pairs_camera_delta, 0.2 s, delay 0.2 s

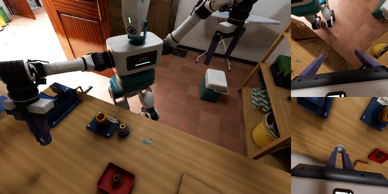R -379 154 501, -8 86 51, 99 12 -5, 20. L 353 -187 662, -4 68 73, 88 -32 35, 128. Base. Camera 606, 4 -68 -73

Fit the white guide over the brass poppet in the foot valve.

R: position x=+79 y=-55 z=+29 rotation rx=+0.9 ry=-8.1 rz=-8.9 grip=-7 | L: position x=+0 y=+0 z=+0 | base forward=+0 left=+0 turn_left=+0.0
